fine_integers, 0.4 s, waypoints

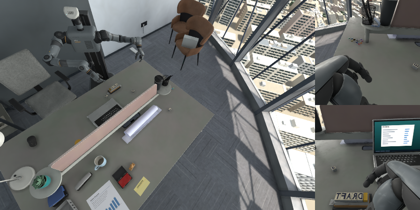R 539 170 178, -27 52 -81, 94 34 -10, 29, tips 17 15 123, 26 77 125, 6 44 74, -13 41 66. L 273 585 182, 39 -47 -79, -62 -77 15, 29, tips 17 -15 124, 26 -77 125, 6 -44 75, -13 -40 67. Base. Camera 1590 454 1358, -48 18 -86, 19 98 10
53898,17021,17773,-14979,-20642,-3736,2935,1707,1480,12343,2632,7741,12467,560,4388,7447,-1314,4056,6645,27278,58471,18193,25488,-8341,7788,2866,1730,-1533,12375,2631,-7737,12503,560,-4360,7507,-1312,-4038,6662,0,0,0

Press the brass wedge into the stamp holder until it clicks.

53088,16267,17997,-14939,-20638,-3685,2979,1715,1458,12344,2689,7788,12462,560,4423,7420,-1331,4054,6656,27305,58483,18168,25496,-8338,7781,2918,1741,-1533,12376,2646,-7740,12501,560,-4339,7440,-1322,-4048,6615,0,0,0
